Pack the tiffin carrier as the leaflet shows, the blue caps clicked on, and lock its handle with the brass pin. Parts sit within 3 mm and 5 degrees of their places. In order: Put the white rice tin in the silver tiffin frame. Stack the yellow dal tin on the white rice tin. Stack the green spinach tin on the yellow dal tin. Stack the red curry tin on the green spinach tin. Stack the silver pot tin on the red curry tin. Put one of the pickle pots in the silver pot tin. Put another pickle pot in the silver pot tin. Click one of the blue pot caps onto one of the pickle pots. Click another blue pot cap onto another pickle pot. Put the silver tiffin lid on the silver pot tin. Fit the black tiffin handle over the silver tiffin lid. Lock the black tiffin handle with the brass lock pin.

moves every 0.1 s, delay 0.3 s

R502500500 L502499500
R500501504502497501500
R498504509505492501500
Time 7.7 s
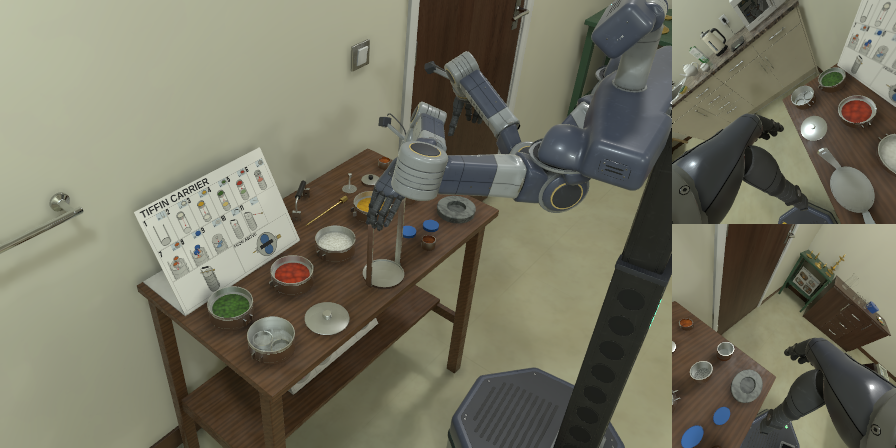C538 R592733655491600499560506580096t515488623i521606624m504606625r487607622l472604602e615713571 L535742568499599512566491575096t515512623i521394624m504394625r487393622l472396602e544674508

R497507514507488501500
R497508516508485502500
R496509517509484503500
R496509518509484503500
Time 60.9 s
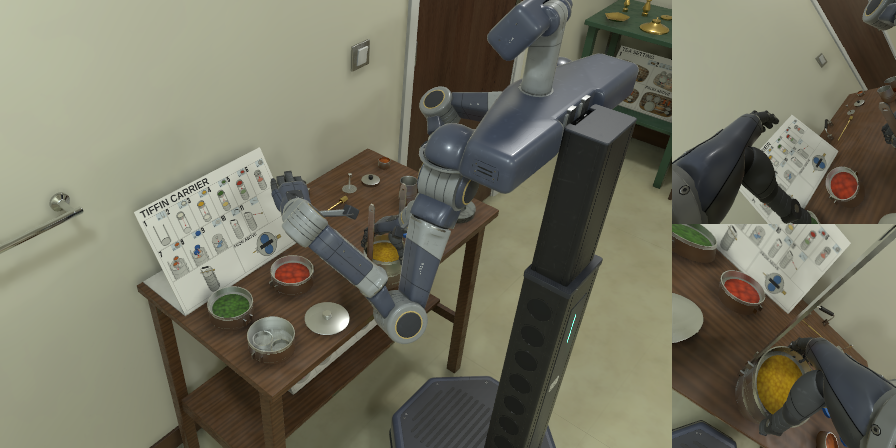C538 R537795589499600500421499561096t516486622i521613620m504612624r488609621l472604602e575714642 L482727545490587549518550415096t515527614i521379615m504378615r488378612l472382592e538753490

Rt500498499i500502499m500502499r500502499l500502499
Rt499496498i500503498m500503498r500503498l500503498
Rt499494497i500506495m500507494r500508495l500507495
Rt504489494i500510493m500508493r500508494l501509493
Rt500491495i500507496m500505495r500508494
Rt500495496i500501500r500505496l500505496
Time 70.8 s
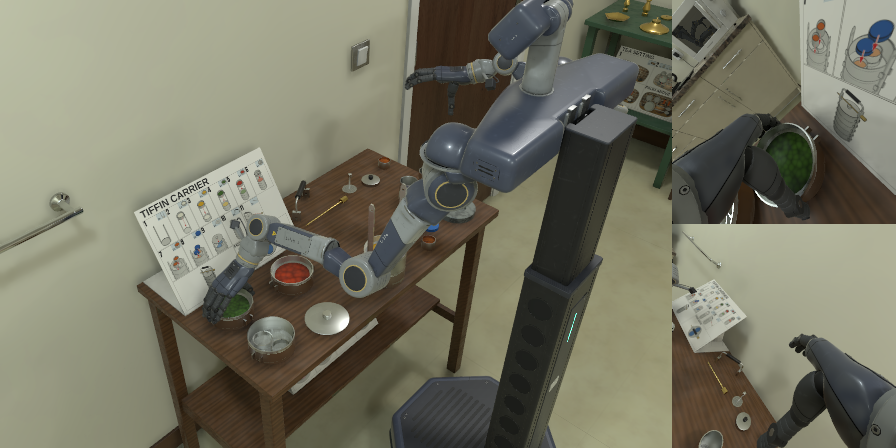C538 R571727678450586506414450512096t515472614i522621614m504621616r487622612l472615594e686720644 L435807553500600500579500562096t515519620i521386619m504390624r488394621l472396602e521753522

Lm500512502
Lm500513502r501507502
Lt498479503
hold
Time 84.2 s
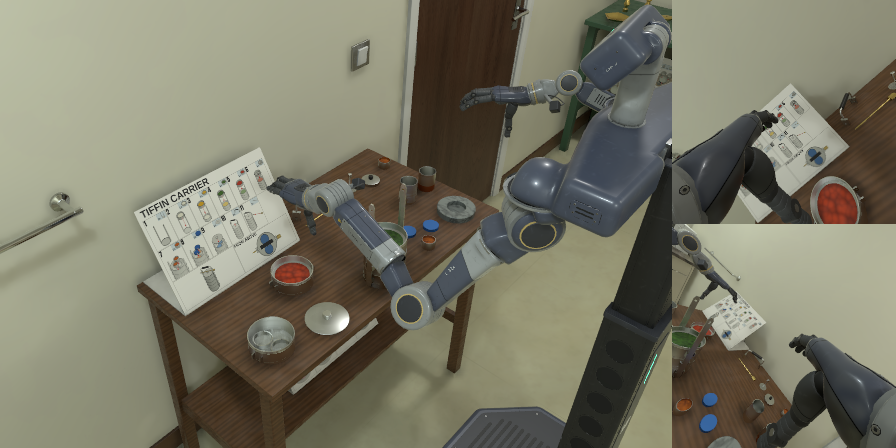C538 R606727646450586506414450512096t515472614i522621614m504621616r487622612l472615594e721720613 L477760584481595526557532424096t515529613i521378614m504377615r487377611l471380590e546746493

L500548501488499492500e491488518
L500538501491499493500e492489516
L499525500494499496500e495492513
L500512500497499498500
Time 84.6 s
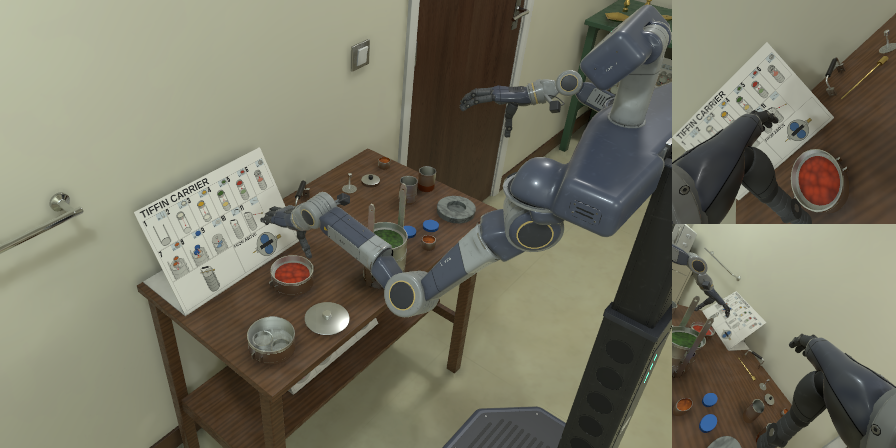C538 R606727646450586506414450512096t515472614i522621614m504621616r487622612l472615594e721720613 L475783584494599508561510421096t515529613i521378614m504377615r487377611l471380590e543742500

L501503499
hold
hold
L501510499
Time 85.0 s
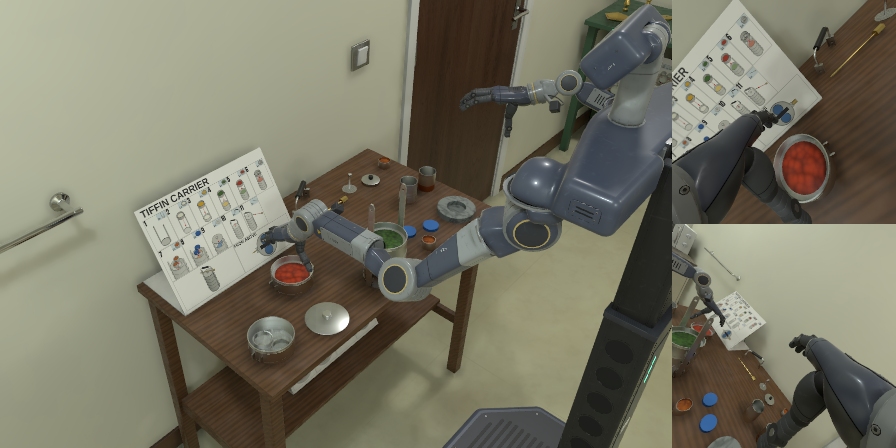C538 R606727647450586506414450512096t515472614i522621614m504621616r487622612l472615594e721720613 L475793584500600500562500422096t515529613i521378614m504377615r487377611l471380590e541740504

L502521499
L502526499
L501526499
L501521499
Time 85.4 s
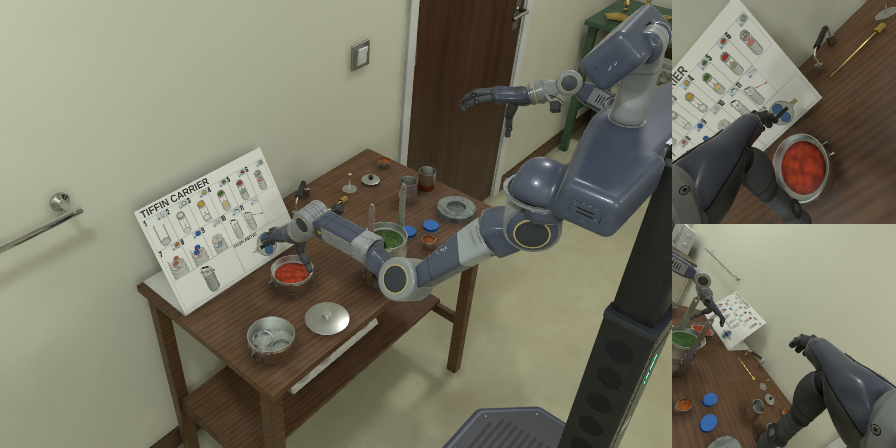C538 R606727646450586506414450512096t515472614i522621614m504621616r487622612l472615594e721720613 L475796584500600500562500422096t515529613i521378614m504377615r487377611l471380590e542741504

L500514499
L500506499
hold
hold
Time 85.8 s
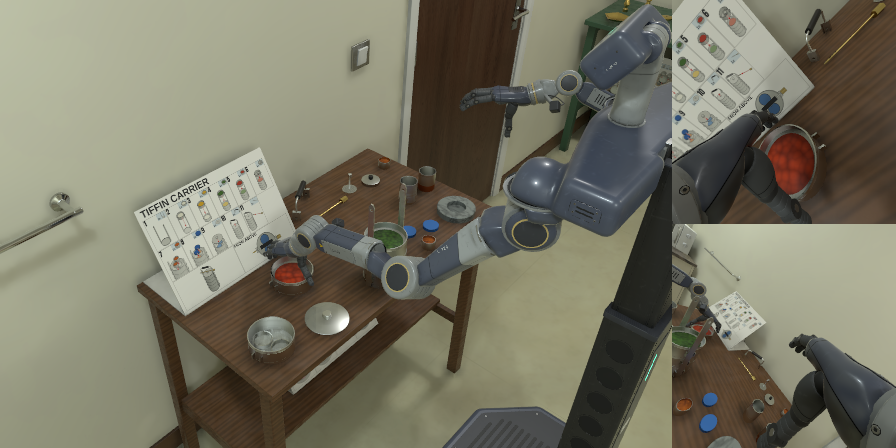C538 R606727647450586506414450512096t515472614i522621614m504621616r487622612l472615594e721720613 L476807584500600500562500422096t515529613i521378614m504377615r487377611l471380590e544741507

Lt500495503i500507504m500506504r500505504l501504504
hold
Li500506504m500505504r500506504l500505504
Li500504503m500505503r500506504l500505504
Lt500499501i500503503m500505504r500506503l500505504
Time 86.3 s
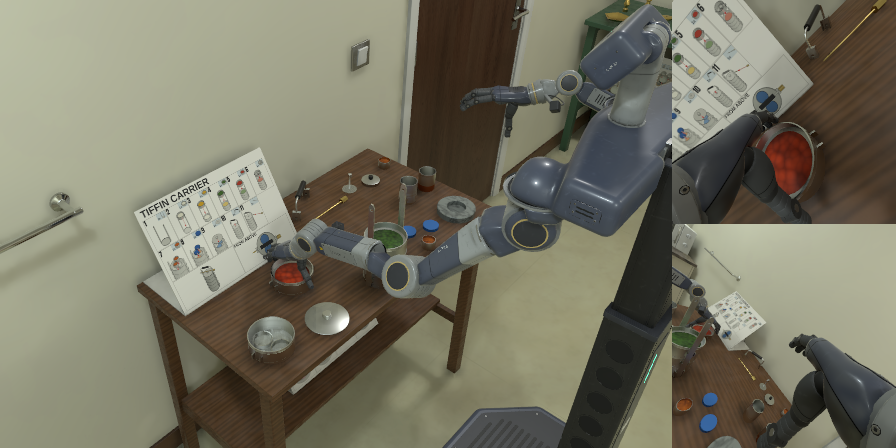C538 R606727647450586506414450512096t515472614i522621614m504621616r487622612l472615594e721720613 L476808584500600500562500422096t515527615i521381616m504380617r487379613l472383592e544741507

Lt500498501i500505503m500505503r500506503l500504504
Lt500496502i500501500m500505503r500505503l500505504
Lt500496503m500506503
Lt500496502m500506502r500504502l500507505
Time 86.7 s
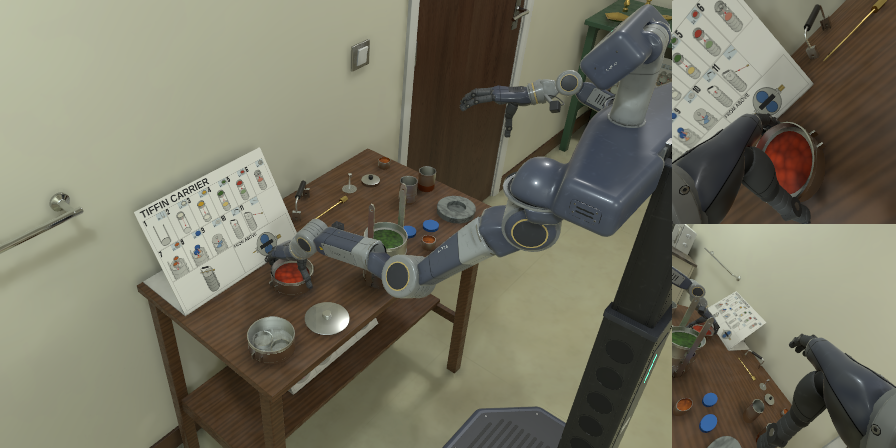C538 R606727647450586506414450512096t515472614i522621614m504621616r487622612l472615594e721720613 L475808584500600500562500422096t515523617i521386620m504386622r487387618l472389597e544741507

Lt500496502m500501500r500505501
Lt500491503i500504502m500504501r500503501l500502501
Lt500482504i500509503m500507501
Lt500475505i500513504m500511502r500503501
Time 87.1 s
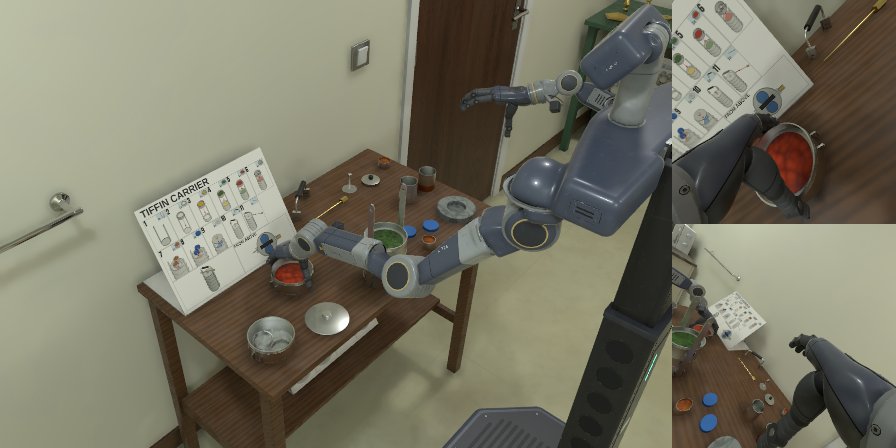C538 R606727647450586506414450512096t515472614i522621614m504621616r487622612l472615594e721720613 L475808584500600500562500422096t515519619i521387620m504390624r487392621l472396603e544741507

Lt499478504m500512502
Lm500514502r501506502
Lt498480503
hold
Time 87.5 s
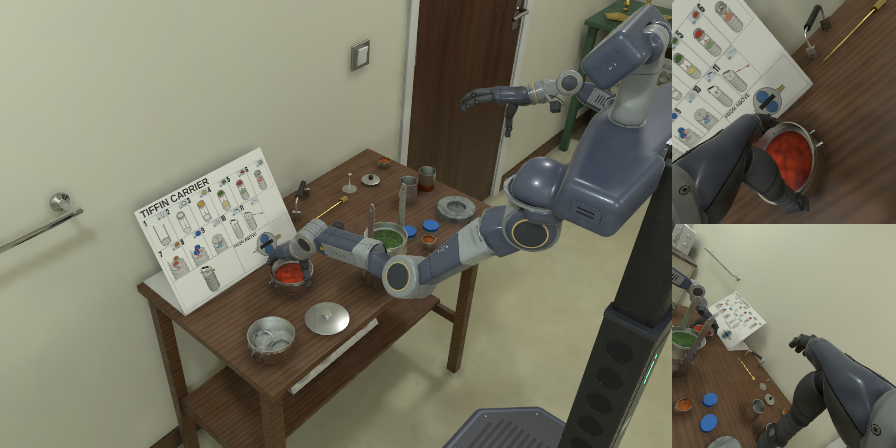C538 R606727646450586506414450512096t515472614i522621614m504621616r487622612l472615594e721720613 L476807583500600500562500422096t516514621i521389620m504389624r487392621l472397603e544741507

hold
L501489499
L502475500t497481503i499512504m501514502r501507502
L504459500
L509448500501499500500t495482503r501508502
L513444500500498500500e494496490
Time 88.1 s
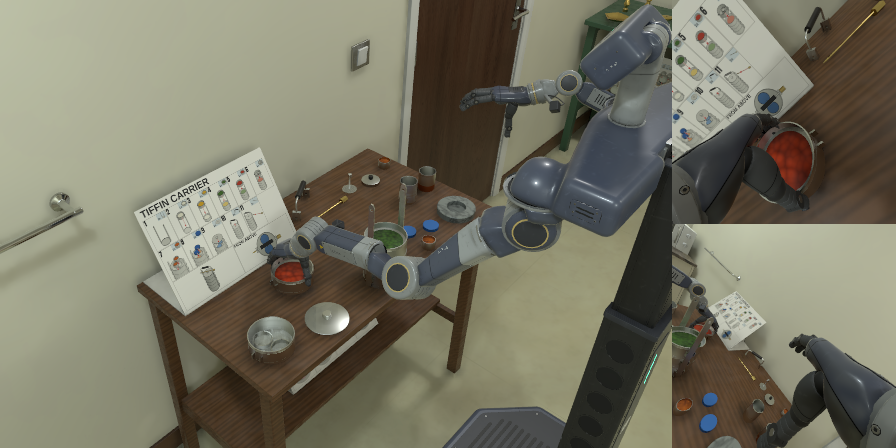C538 R606727647450587506414450512096t515472614i522621614m504621616r487622612l472615594e721720613 L476803584500600500562500422096t517513622i522389620m503389624r487392621l472397603e543742505

L515444501500498500500e492493493
L516445501500498500500e492492497
L515445501e491489500
L516445502500499500500t496482502m502515502e489486503
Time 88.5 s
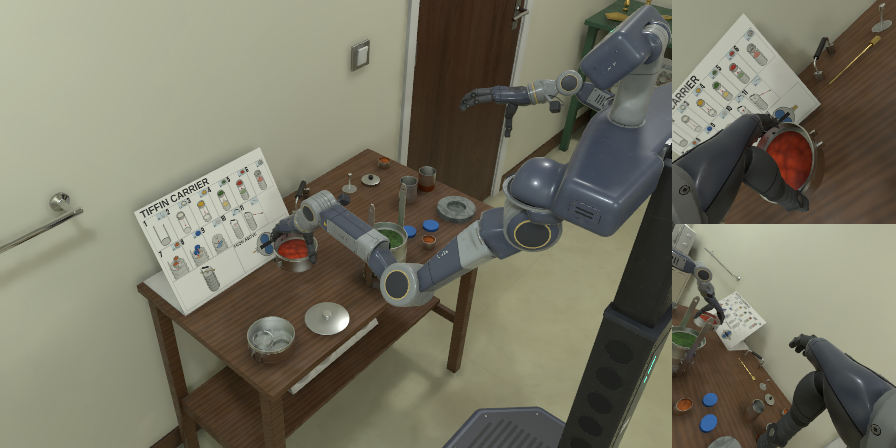C538 R606727646450586506414450512096t515472614i522621614m504621616r487622612l472615594e721720613 L481780584500600500564501423096t516514622i522389620m503389624r487392621l472397603e542741500

L516444502500498500500
L516445501
L518445501500499499500t495484502m502516502r501509502
L524449502500498499500
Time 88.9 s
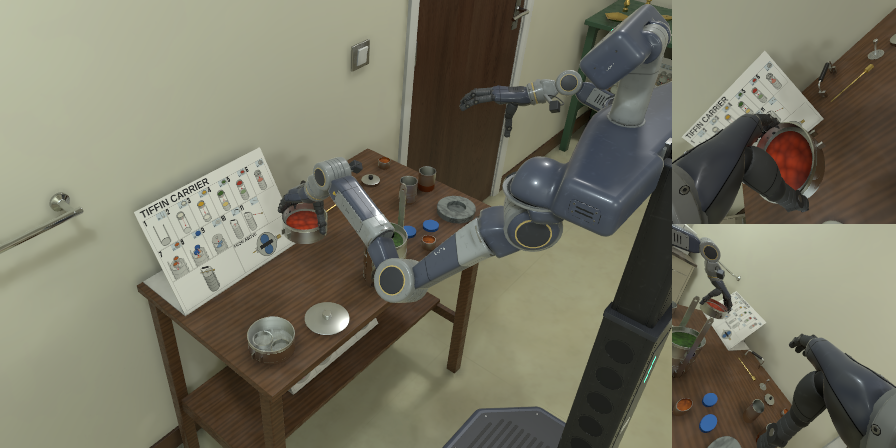C538 R606727647450586506414450512096t515472614i522621614m504621616r487622612l472615594e721720613 L487757585499600500566501425096t516513622i522388620m504388624r487392621l472397603e538736501

L533457504500498500500
L543471505500498500500e497493510
L551484505e501499509
L555494506500499500500t494485502i498513504
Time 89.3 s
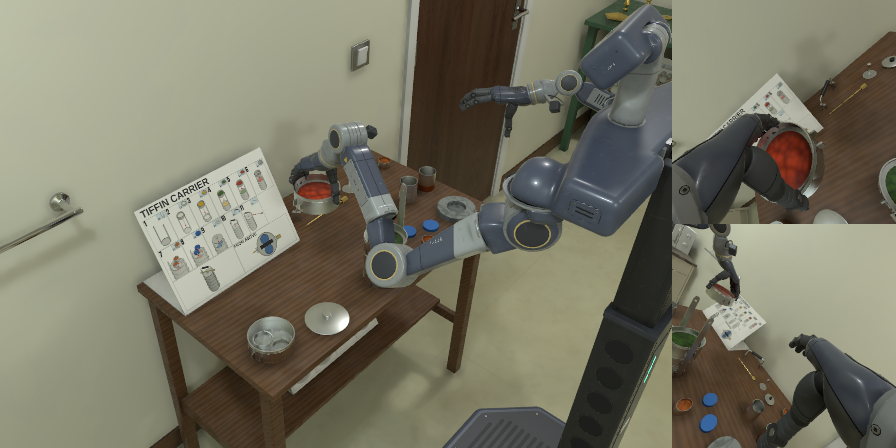C538 R606727647450586506414450512096t515472614i522621614m504621616r487622612l472615594e721720613 L498736586499600500568501427096t516513622i522388620m504388624r487391621l472397603e534730505

L555498506500498500500
L555500506500498499500
L552500505
L539503503
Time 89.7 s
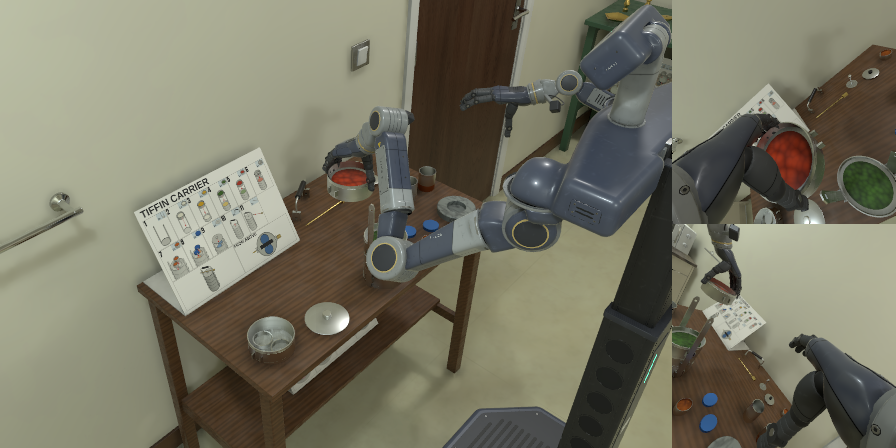C538 R606727647450586506414450512096t515472614i522621614m504621616r487622612l472615594e721720613 L521732589499600501570501429096t515513622i521388620m504388624r487391621l472397603e536731510

L524506502499499500500
L511505500
hold
hold
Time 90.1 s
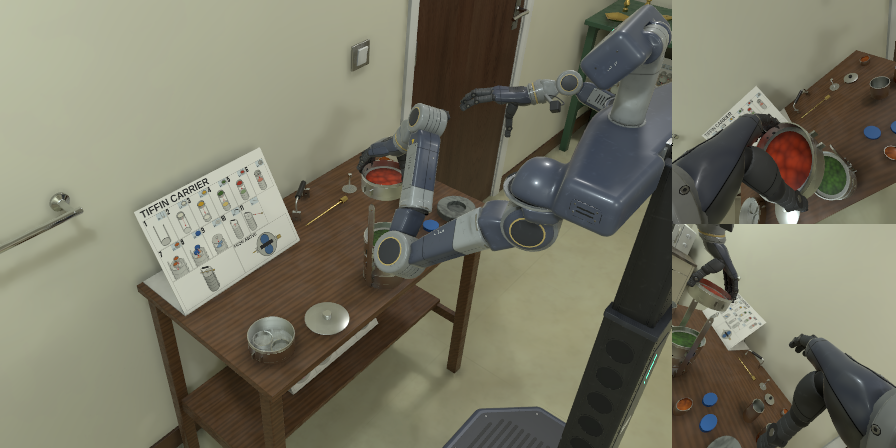C538 R606727647450586506414450512096t515472614i522621614m504621616r487622612l472615594e721720613 L538734591499600500572501430096t515513622i521389620m504388624r487392621l472397603e540734516

hold
L501505498501500500500
L501513498502500501500e504510489
L500518498e505512487
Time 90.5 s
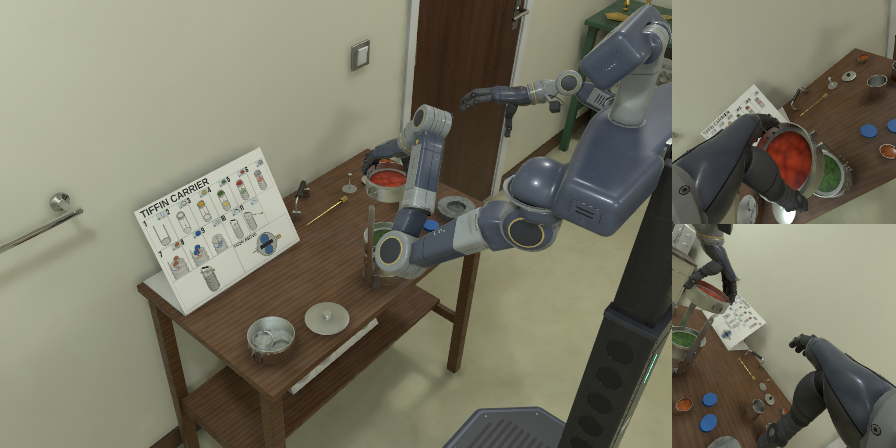C538 R606727647450586506414450512096t515472614i522621614m504621616r487622612l472615594e721720613 L539735591500600500572500430096t515513622i521389620m504388624r487392621l472397603e540734516

L500520498t496485502i498513504m502517502r502510503e506512488
L500521498e507512490
L500522498e508513489
L500529499e511516486
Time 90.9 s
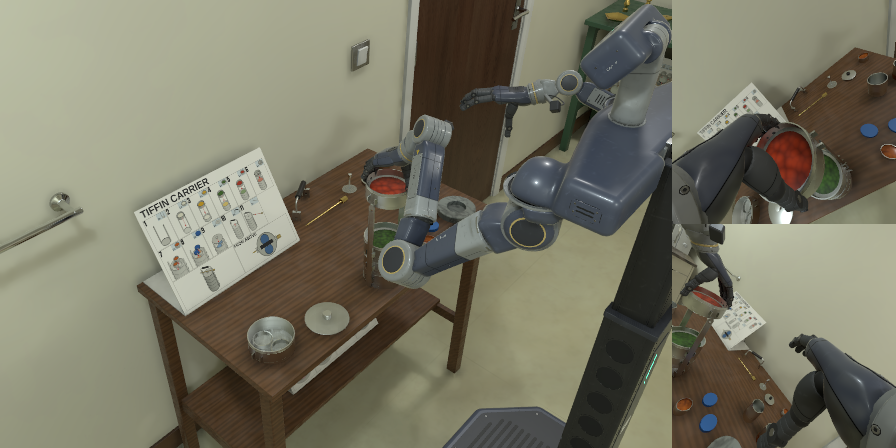C538 R606727647450586506414450512096t515472614i522621614m504621616r487622612l472615594e721720613 L539743591499600502572502430096t515513622i521389620m504389624r487392621l472397603e543739511

L501536499e515519484
L500540498e517519483
L500539498e517517484
L500529499t497485502r501511502e513512488
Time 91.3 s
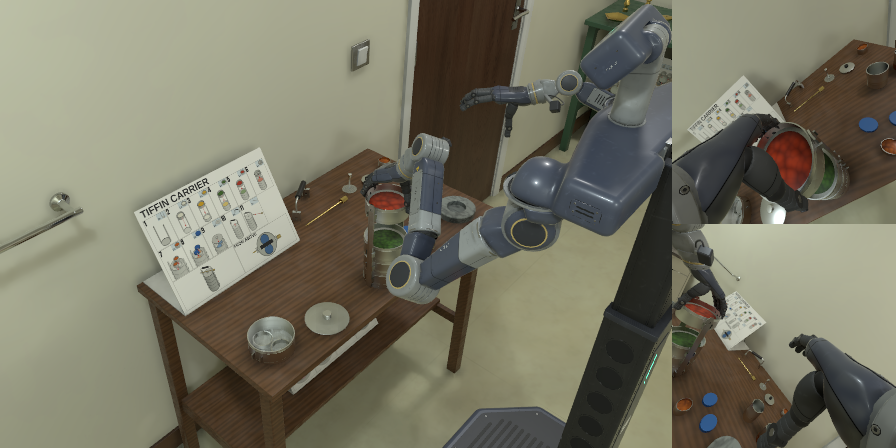C538 R606727647450586506414450512096t515472614i522621614m504621616r487622612l472615594e721720613 L539756591499600501572502430096t515513622i521389620m504389624r488392621l472397603e548746505

L501517499e508507493
L501510498e505504496
L500507498e503503497
L500503499
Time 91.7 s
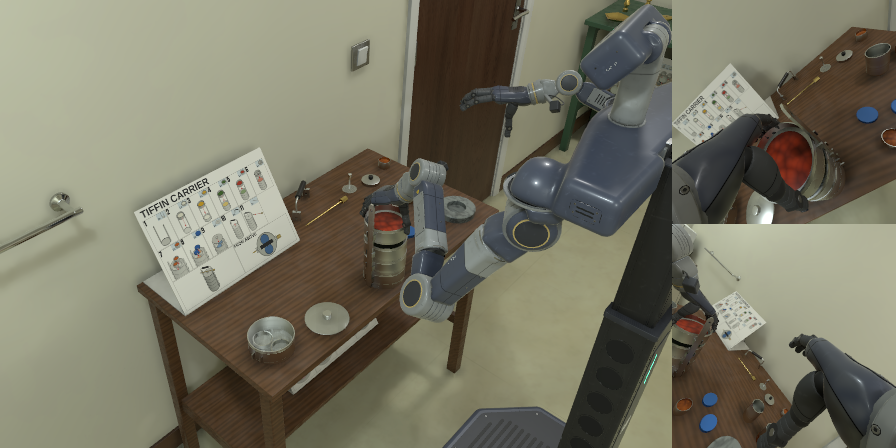C538 R606727647450586506414450512096t515472614i522621614m504621616r487622612l472615594e721720613 L539770591499600501572502430096t516513622i521389620m504389624r487392621l472397603e554752500

hold
hold
L500500498t496489502i498510503m502513502r501508502
Lt499496501i499503501m501504501r500503501
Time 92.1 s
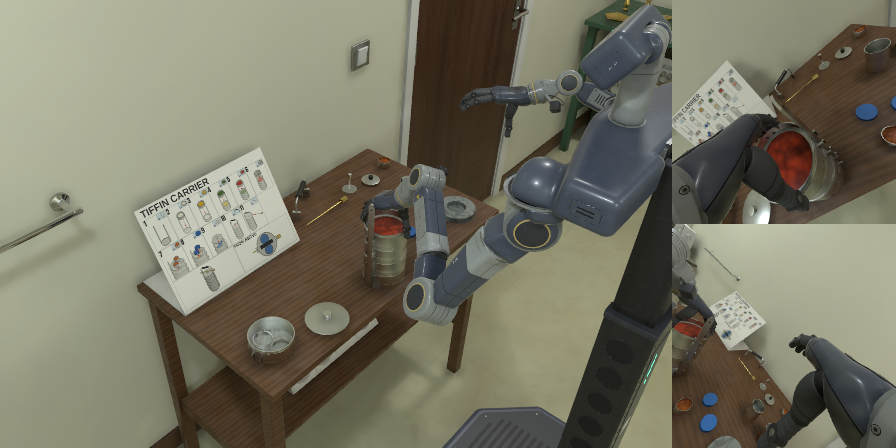C538 R606727647450586506414450512096t515472614i522621614m504621616r487622612l472615594e721720613 L539772591499600501572502430096t516513622i521389620m504389624r487392621l472397603e555752499

Lt500501500i500499500m500499500r500499500l500499499
Lt500502499i500498499m500498499r500498499l500498498
L501500499501500500500t500502498i500498498m500497498r500497498l500496498
Lt500503498i500497497m500496497r500496497l500495497
Lt499509495i500489492m500491492r501491494l500490492
Lt498509495i500491495m500493494r501492494l501493495
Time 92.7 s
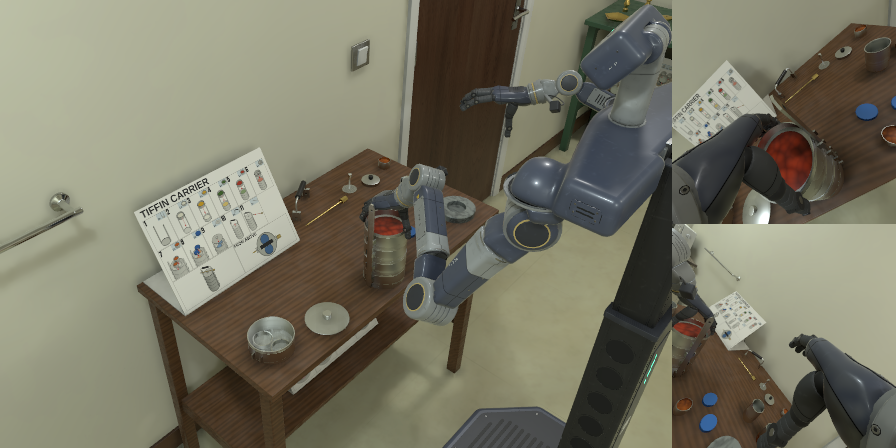C538 R606727647450586506414450512096t515472614i522621614m504621616r487622612l472615594e721720613 L539772591499600502572502430096t517517621i521386619m504386623r487389620l472394601e555753499

Lt500507496i500497498m500496496r500493495
Lt498503498i500502502l499495496
L500498499t500501499l499496496
L500491498t500500499
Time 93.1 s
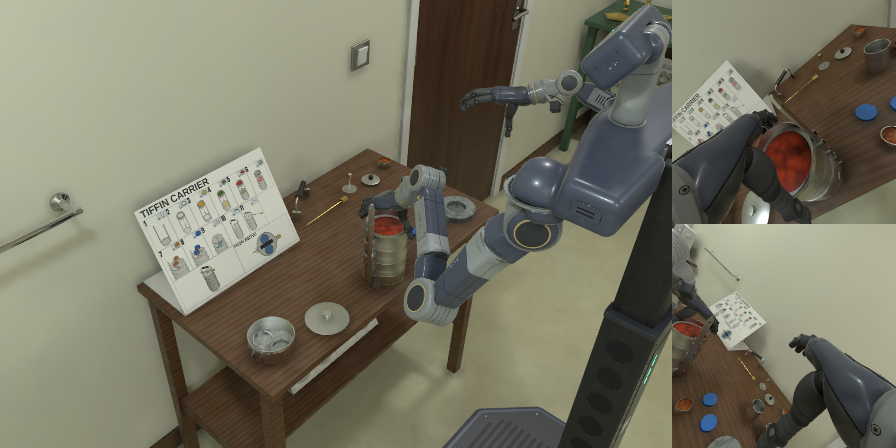C538 R606727647450586506414450512096t515472614i522621614m504621616r487622612l472615594e721720613 L539772591499600502572502430096t515526615i522377613m504378616r488380613l472386595e555753499

L500482498
L500471499
L500462499
L500455499e479478518
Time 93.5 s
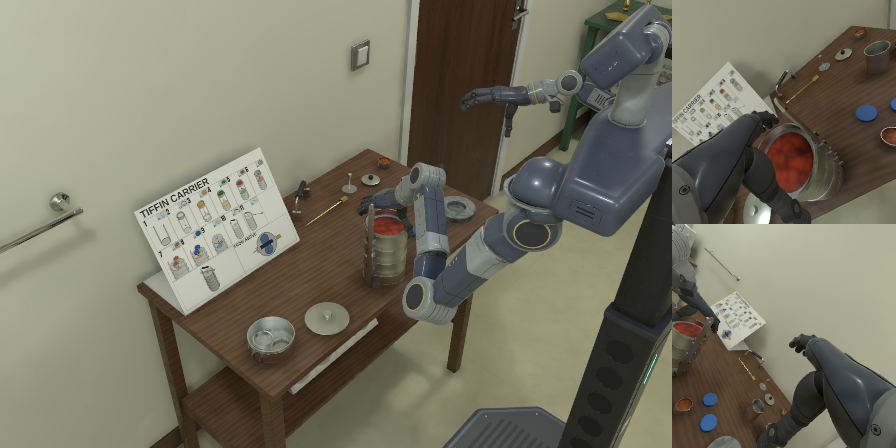C538 R606727647450586506414450512096t515472614i522621614m504621616r487622612l472615594e721720613 L539768591499600502572502430096t515527614i521379615m504378616r487379612l471382591e554751500

L500451499e477474521
L500449499e479473523
L501452499e482473523
L501462498e487477518
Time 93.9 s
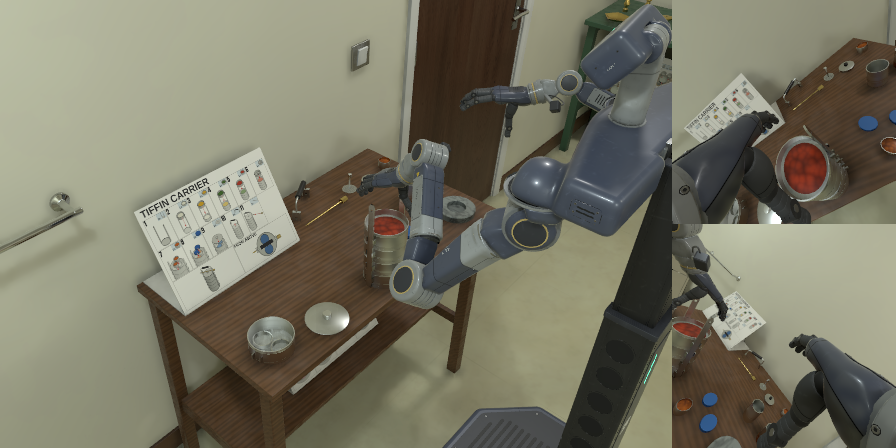C538 R606727647450586506414450512096t515472614i522621614m504621616r487622612l472615594e721720613 L539749591499600502572502430096t515527614i521379615m504378616r487379612l471382591e545743508

L500474498
L500487498
hold
hold
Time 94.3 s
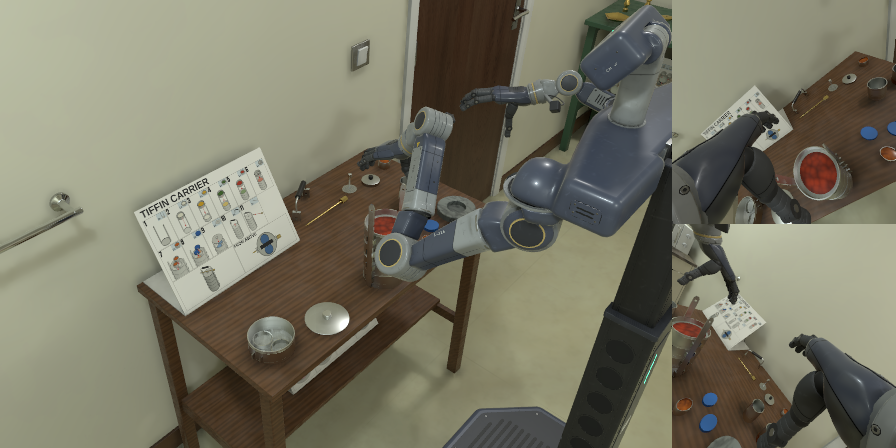C538 R606727647450586506414450512096t515472614i522621614m504621616r487622612l472615594e721720613 L539732591499600502572502430096t515527614i521379615m504378616r487379612l471382591e539733516

L493505492502500503500t500503499i500499499m500499499r500498499l500499499
L484512484504499505500
L476518475507498508500t500502499
L470523468510498510500
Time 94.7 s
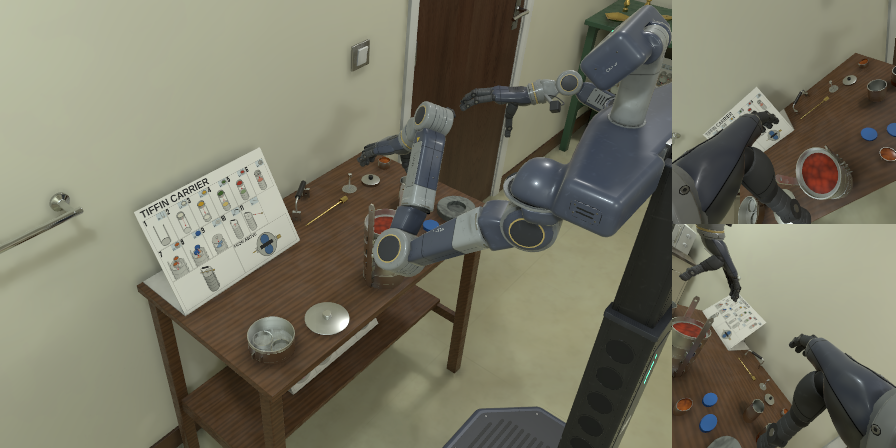C538 R606727647450586506414450512096t515472614i522621614m504621616r487622612l472615594e721720613 L538733590497600503572504430096t515527614i521379615m504378615r487378612l471382591e539734514

L467525465511499511500e535538441
L467526465510498511500e548536445
L468526466510498511500e562535456
L468526467510498511500e571531470
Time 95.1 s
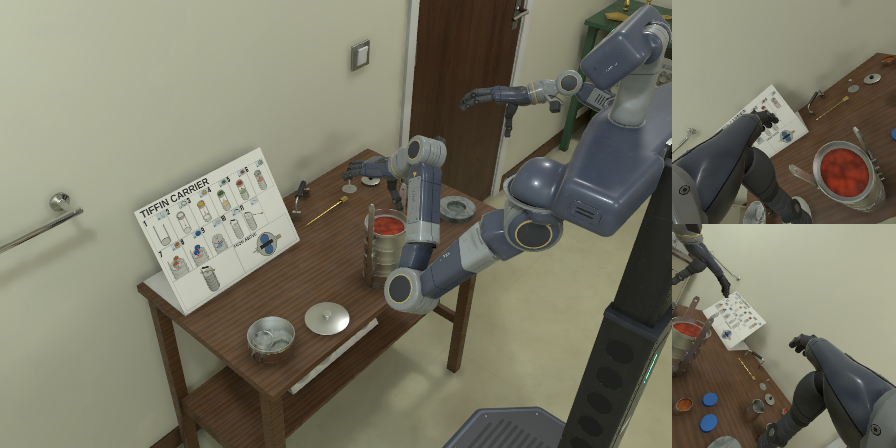C538 R606727646450586506414450512096t515472614i522621614m504621616r487622612l472615594e721720613 L525742578483597516571523434096t515529613i522378614m504377615r487377611l471381590e549749492

L466525467508498510500
L465525467506497507500
L465525467
L464525467499498499500
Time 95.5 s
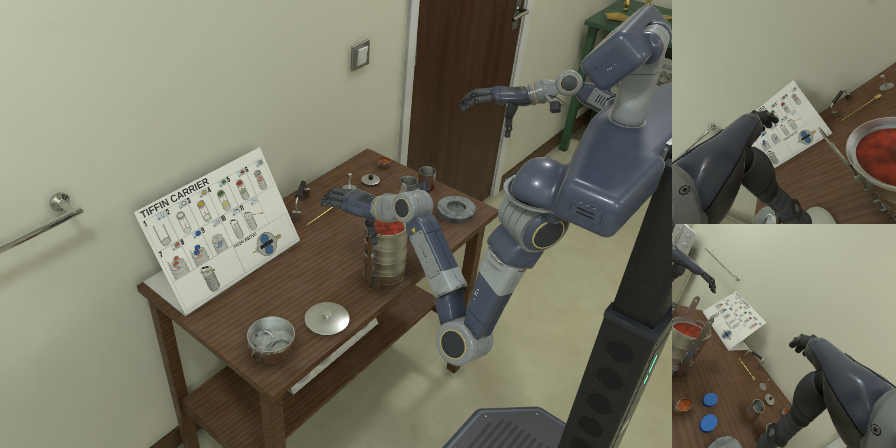C538 R606727646450586506414450512096t515472614i522621614m504621616r487622612l472615594e721720613 L509754564468590528568543440096t515529613i522378614m504377615r487377611l471381590e578762478

L463526467495498495500e477491479
L463526468493498491500
L463524468492497489500
L464523469491498489500
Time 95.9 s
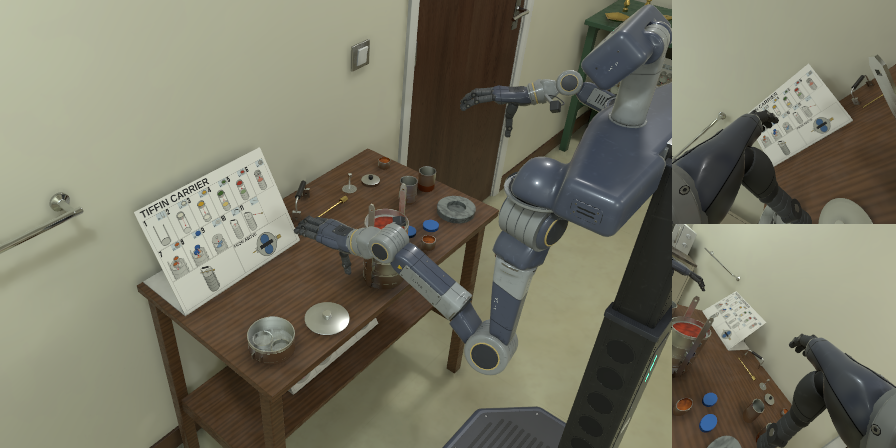C538 R606727647450586506414450512096t515472614i522621614m504621616r487622612l472615594e721720613 L491767548469592525571540442096t515529613i522378614m504377615r487377611l471381590e581761474

L464524469491498489500
L464524470491498489500e462475490
L467526472491498489500
L471529475492498490500
